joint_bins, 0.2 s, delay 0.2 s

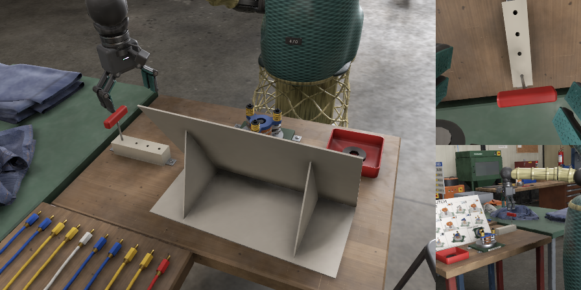R joints 118 37 70 77 112 93 -28, 868 -253 167, -1 1 -100, 90 -43 -1, 112. Torso joints 426. Camera 1534 290 658, -71 -34 -62, -38 92 -7

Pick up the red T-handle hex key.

127 128 129 123 127 130 102 255 128
